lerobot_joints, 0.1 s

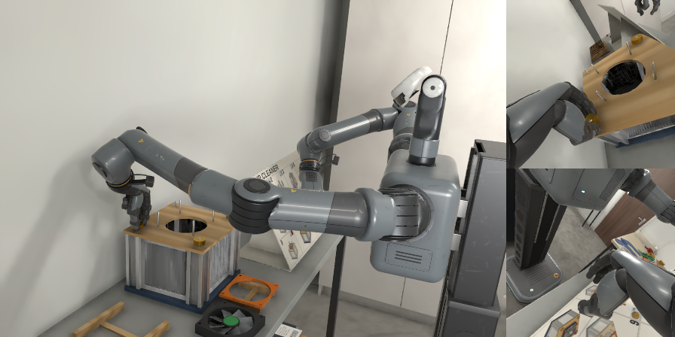R joints 89 107 -86 142 138 -62 -71, 335 -195 136, 0 0 -100, -34 94 0, 44, tips 17 16 123, 26 77 124, 6 77 124, -13 40 66. L joints 81 50 -59 53 116 -82 -60, 698 218 194, 0 0 -100, -19 98 0, 19, tips 19 -30 123, 25 -64 124, 6 -66 124, -14 -43 57. Torso joints 629. Base. Camera 62 1182 697, 32 -90 -29, -94 -35 6
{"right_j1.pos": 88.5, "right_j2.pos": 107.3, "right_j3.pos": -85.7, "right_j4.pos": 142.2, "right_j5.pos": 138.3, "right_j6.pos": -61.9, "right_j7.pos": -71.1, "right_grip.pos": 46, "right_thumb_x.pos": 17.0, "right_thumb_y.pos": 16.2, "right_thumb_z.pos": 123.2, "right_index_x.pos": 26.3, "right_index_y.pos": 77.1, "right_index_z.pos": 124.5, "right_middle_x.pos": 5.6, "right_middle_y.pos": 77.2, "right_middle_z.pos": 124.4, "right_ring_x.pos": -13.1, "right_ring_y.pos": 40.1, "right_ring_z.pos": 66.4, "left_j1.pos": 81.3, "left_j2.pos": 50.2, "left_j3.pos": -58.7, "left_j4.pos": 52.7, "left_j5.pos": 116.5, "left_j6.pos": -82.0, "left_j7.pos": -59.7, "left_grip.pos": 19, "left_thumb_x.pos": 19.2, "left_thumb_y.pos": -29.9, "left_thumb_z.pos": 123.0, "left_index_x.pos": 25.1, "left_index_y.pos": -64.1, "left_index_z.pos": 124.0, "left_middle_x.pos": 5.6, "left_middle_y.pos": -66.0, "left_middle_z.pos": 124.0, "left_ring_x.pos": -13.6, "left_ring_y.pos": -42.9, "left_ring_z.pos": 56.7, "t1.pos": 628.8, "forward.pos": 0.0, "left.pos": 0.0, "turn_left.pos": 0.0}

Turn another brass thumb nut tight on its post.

{"right_j1.pos": 88.4, "right_j2.pos": 107.1, "right_j3.pos": -85.8, "right_j4.pos": 141.9, "right_j5.pos": 138.3, "right_j6.pos": -62.0, "right_j7.pos": -71.3, "right_grip.pos": 47, "right_thumb_x.pos": 16.3, "right_thumb_y.pos": 16.3, "right_thumb_z.pos": 123.2, "right_index_x.pos": 26.5, "right_index_y.pos": 76.8, "right_index_z.pos": 124.5, "right_middle_x.pos": 5.6, "right_middle_y.pos": 77.3, "right_middle_z.pos": 124.4, "right_ring_x.pos": -13.3, "right_ring_y.pos": 40.2, "right_ring_z.pos": 65.8, "left_j1.pos": 81.8, "left_j2.pos": 49.5, "left_j3.pos": -58.7, "left_j4.pos": 51.6, "left_j5.pos": 116.2, "left_j6.pos": -82.1, "left_j7.pos": -59.5, "left_grip.pos": 4, "left_thumb_x.pos": 17.2, "left_thumb_y.pos": -41.9, "left_thumb_z.pos": 120.0, "left_index_x.pos": 25.1, "left_index_y.pos": -59.1, "left_index_z.pos": 123.0, "left_middle_x.pos": 5.6, "left_middle_y.pos": -60.0, "left_middle_z.pos": 122.0, "left_ring_x.pos": -13.5, "left_ring_y.pos": -42.9, "left_ring_z.pos": 56.7, "t1.pos": 628.9, "forward.pos": 0.0, "left.pos": 0.0, "turn_left.pos": 0.0}
